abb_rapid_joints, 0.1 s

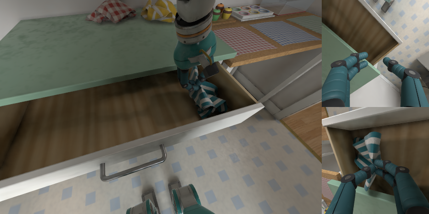R joints 91 44 -109 110 78 -74 -2, 367 -190 800, 0 -33 -95, 1 95 -33, 0, tips 0 -6 144, 12 6 144, -12 5 146. L joints 13 74 4 131 83 -99 -6, 322 351 959, 14 -9 -99, -63 76 -16, 34, tips 0 26 146, 12 -25 146, -12 -25 146. Torso joints 487. Base. Head -17 57. Camera 175 -21 1030, 52 -16 -84, -29 -96 0
T_ROB_R: MoveAbsJ [91.4,43.9,-108.8,109.8,78.0,-73.9,-1.9], vmax, fine, tool0;
T_ROB_R: g_MoveTo 0.0;
T_ROB_R: Set_thumb [0.0,-6.4,144.1];
T_ROB_R: Set_index [11.5,5.5,144.5];
T_ROB_R: Set_middle [-11.5,5.4,145.9];
T_ROB_L: MoveAbsJ [13.4,74.2,4.4,131.0,82.9,-98.7,-6.1], vmax, fine, tool0;
T_ROB_L: g_MoveTo 34.3;
T_ROB_L: Set_thumb [0.0,26.4,145.7];
T_ROB_L: Set_index [11.5,-25.0,146.2];
T_ROB_L: Set_middle [-11.5,-25.1,146.4];
Set_torso [487.1];
Set_base [0.0,0.0,0.0];
Set_head [-17.1,57.2];

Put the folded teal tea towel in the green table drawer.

T_ROB_R: MoveAbsJ [90.6,39.3,-108.9,106.4,78.2,-75.5,-0.6], vmax, fine, tool0;
T_ROB_R: Set_thumb [0.0,11.8,133.6];
T_ROB_R: Set_index [11.5,-5.8,139.1];
T_ROB_R: Set_middle [-11.5,-10.5,137.8];
T_ROB_L: g_MoveTo 34.5;
T_ROB_L: Set_index [11.5,-25.7,146.3];
T_ROB_L: Set_middle [-11.5,-25.0,146.5];
Set_base [0.1,0.1,0.0];
